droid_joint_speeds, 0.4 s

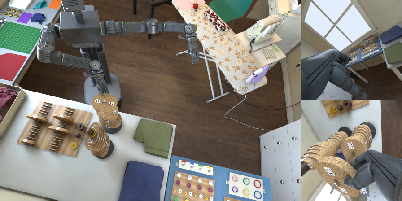R joints 114 1 -109 90 -125 65 93, 604 116 446, 98 21 4, 4 -1 -100, 17, tips 12 22 104, 18 52 105, 4 52 105, -10 52 102, -23 48 92. L joints 144 84 -112 35 106 -74 -48, 400 757 490, 30 3 -95, -95 -9 -30, 81, tips 13 10 103, 18 -89 104, 3 -90 105, -11 -90 102, -24 -88 86. Torso joints 837. Base. Camera 1174 250 1569, -40 14 -90, 16 98 8

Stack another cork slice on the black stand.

[-0.30, -0.06, -0.15, -0.02, -0.36, -0.02, 0.24, 0.97, 0.005, -0.002, 0.002, 0.000, 0.000, 0.000, 0.000, 0.000, 0.000, 0.000, 0.000, 0.000, 0.000, 0.000, 0.000, 0.01, 0.00, 0.00, 0.00, -0.01, -0.01, 0.00, 0.00, 0.000, 0.000, 0.000, 0.000, 0.000, 0.000, 0.000, 0.000, 0.000, 0.000, 0.000, 0.000, 0.000, 0.000, 0.000, -0.002, 0.000, 0.000, 0.000]
